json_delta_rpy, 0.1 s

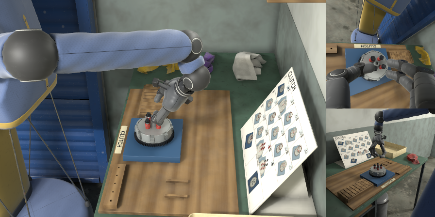R 681 -122 972, -56 40 -73, 10 90 42, 26, tips 0 -25 163, 15 24 164, -15 24 164. Base. Camera 1049 -1318 1805, -23 80 -56, 96 26 -3

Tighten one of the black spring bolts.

{"arm": {"grip": 0.82, "thumb": {"thumb_x": 0.0, "thumb_y": -21.7, "thumb_z": -1.1}, "index": {"index_x": 0.0, "index_y": 18.1, "index_z": 0.0}, "middle": {"middle_x": 0.0, "middle_y": 18.6, "middle_z": -0.3}}}
